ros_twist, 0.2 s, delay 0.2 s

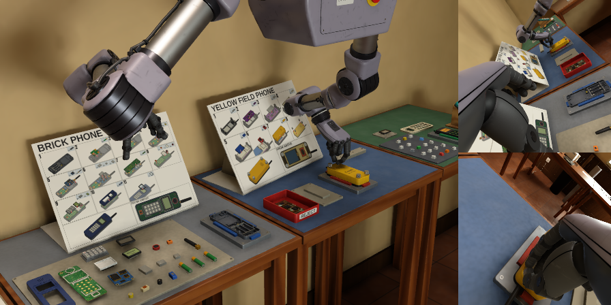R 307 -432 57, 0 0 -100, -98 -18 0, 6, tips 15 35 124, 21 57 125, 5 54 125, -12 43 56, -28 40 51. L 320 281 289, 0 -17 -99, -18 97 -17, 96, tips 15 12 123, 26 -105 124, 5 -106 125, -16 -106 122, -40 -102 103. Base. Camera -832 924 767, 73 -58 -36, -63 -78 -3

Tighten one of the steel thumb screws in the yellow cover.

right_twist: {linear: {x: 0.000, y: -0.001, z: 0.004}, angular: {x: 0.00, y: 0.00, z: 0.67}}
right_gripper: {position: 0.005}
right_thumb: {thumb_x: -0.003, thumb_y: -0.018, thumb_z: 0.001}
right_index: {index_x: 0.000, index_y: 0.017, index_z: 0.002}
right_middle: {middle_x: 0.000, middle_y: 0.012, middle_z: 0.002}
right_ring: {ring_x: 0.000, ring_y: 0.000, ring_z: 0.000}
right_little: {little_x: 0.000, little_y: 0.000, little_z: 0.000}
left_twist: {linear: {x: 0.000, y: 0.000, z: 0.000}, angular: {x: 0.00, y: 0.00, z: 0.00}}
left_gripper: {position: 0.096}
left_thumb: {thumb_x: 0.000, thumb_y: 0.000, thumb_z: 0.000}
left_index: {index_x: 0.000, index_y: 0.000, index_z: 0.000}
left_middle: {middle_x: 0.000, middle_y: 0.000, middle_z: 0.000}
left_ring: {ring_x: 0.000, ring_y: 0.000, ring_z: 0.000}
left_little: {little_x: 0.000, little_y: 0.000, little_z: 0.000}
cmd_vel: {linear: {x: 0.000, y: 0.000}, angular: {z: 0.00}}
